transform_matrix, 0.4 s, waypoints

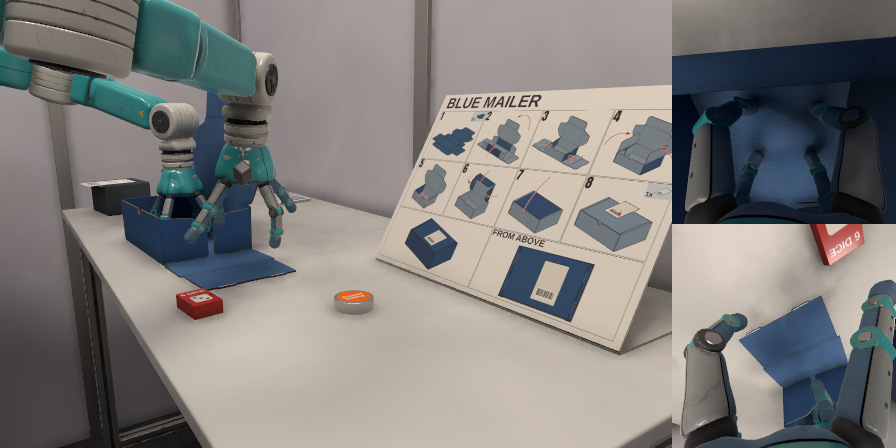R 524 -216 77, 0 15 -99, -34 93 14, 102, tips 0 -58 124, 96 0 108, 0 57 123, -96 0 108. L 514 92 15, 0 0 -100, 71 70 0, 75, tips 0 44 123, 44 0 123, 0 -44 123, -44 0 123. Base. Camera 247 -930 244, 50 84 -21, 85 -52 -2
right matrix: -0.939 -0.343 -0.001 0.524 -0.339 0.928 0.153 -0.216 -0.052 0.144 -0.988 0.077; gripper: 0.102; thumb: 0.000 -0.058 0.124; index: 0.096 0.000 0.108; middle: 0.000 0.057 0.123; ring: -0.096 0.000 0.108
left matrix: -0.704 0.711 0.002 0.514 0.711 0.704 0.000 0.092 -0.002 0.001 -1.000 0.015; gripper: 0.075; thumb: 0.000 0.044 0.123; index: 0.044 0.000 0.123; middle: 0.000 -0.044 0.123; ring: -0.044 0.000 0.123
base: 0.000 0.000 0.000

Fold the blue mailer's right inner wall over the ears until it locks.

right matrix: -0.973 -0.232 -0.007 0.525 -0.230 0.961 0.156 -0.218 -0.030 0.153 -0.988 0.067; gripper: 0.075; thumb: 0.000 -0.048 0.123; index: 0.097 0.000 0.108; middle: 0.000 0.039 0.119
left matrix: -0.703 0.711 0.007 0.512 0.711 0.703 0.012 0.092 0.003 0.013 -1.000 0.005; gripper: 0.081; index: 0.040 0.000 0.124; middle: 0.000 -0.050 0.124; ring: -0.043 0.000 0.123
